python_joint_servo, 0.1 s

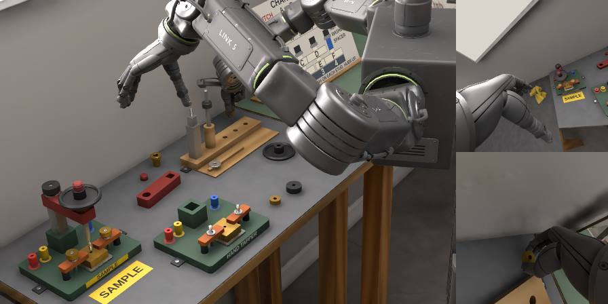R joints 85 51 -121 71 58 -66 115, 559 -481 41, 0 0 -100, 23 -97 0, 19, tips 13 23 104, 20 55 105, 5 55 105, -8 33 52, -17 33 47. L joints 164 68 -129 113 101 -81 40, 441 310 472, 0 0 -100, -100 0 0, 81, tips 13 10 103, 18 -89 104, 3 -90 105, -11 -90 102, -24 -88 86. Torso joints 799. Base. Camera 3 1350 1010, 26 -83 -50, -96 -26 -7
right.servo_j([1.490, 0.898, -2.117, 1.237, 1.016, -1.147, 2.007])
right.gripper.move(0.019)
right.move_thumb(0.013, 0.023, 0.104)
right.move_index(0.020, 0.055, 0.105)
right.move_middle(0.005, 0.055, 0.105)
right.move_ring(-0.008, 0.033, 0.052)
right.move_little(-0.017, 0.033, 0.047)
left.servo_j([2.871, 1.181, -2.257, 1.974, 1.759, -1.415, 0.698])
left.gripper.move(0.081)
left.move_thumb(0.013, 0.010, 0.103)
left.move_index(0.018, -0.089, 0.104)
left.move_middle(0.003, -0.090, 0.105)
left.move_ring(-0.011, -0.090, 0.102)
left.move_little(-0.024, -0.088, 0.086)
torso.move(0.799)
base.move(0.000, 0.000, 0.000)

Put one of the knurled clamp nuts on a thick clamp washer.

right.servo_j([1.573, 1.090, -2.165, 1.641, 0.819, -1.181, 2.046])
right.gripper.move(0.004)
right.move_thumb(0.015, 0.038, 0.100)
right.move_index(0.019, 0.046, 0.103)
right.move_middle(0.005, 0.048, 0.103)
right.move_ring(-0.008, 0.033, 0.051)
right.move_little(-0.017, 0.033, 0.045)
left.servo_j([2.870, 1.182, -2.258, 1.975, 1.758, -1.414, 0.698])
